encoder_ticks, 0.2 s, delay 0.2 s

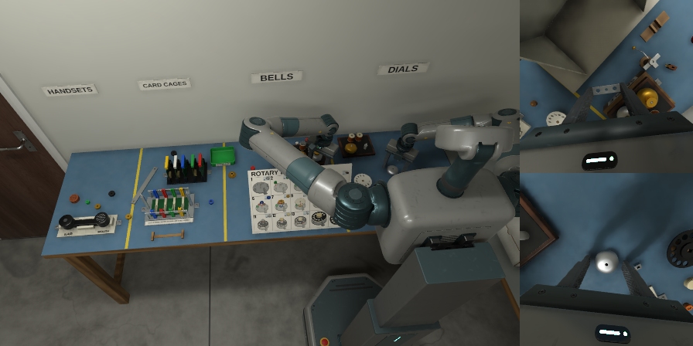R joints 75 33 -108 103 -109 67 -64, 539 -159 16, -1 0 -100, -65 -76 0, 76. L joints 85 41 -109 112 -98 77 34, 513 225 108, -9 8 -99, 62 79 0, 65. Torso joints 907. Base. Camera -422 523 1421, 58 -3 -81, -7 -100 -2
2901,2429,814,3221,802,2816,1319,76,3017,2517,810,3322,928,2923,2440,65,907,0,0,2048

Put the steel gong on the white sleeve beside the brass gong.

2900,2428,814,3220,801,2814,1319,36,3017,2517,810,3322,928,2923,2439,55,907,0,0,2048
